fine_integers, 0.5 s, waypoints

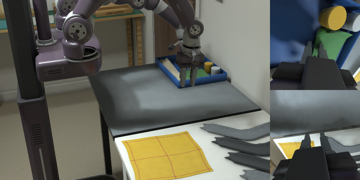R 447 -264 148, -8 5 -100, 100 0 -8, 30. L 629 123 27, 12 -34 -93, 2 -94 34, 21. Base. Camera -66 -1507 766, 21 88 -43, 96 -26 -5
44651,-26427,14755,-21621,-21525,308,3026,62934,12255,2708,27907,543,1621,2117,0,0,0

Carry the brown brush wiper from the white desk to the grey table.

44654,-26430,14750,-21625,-21530,286,3026,62917,12571,2796,27910,544,1593,2117,-14,5,0
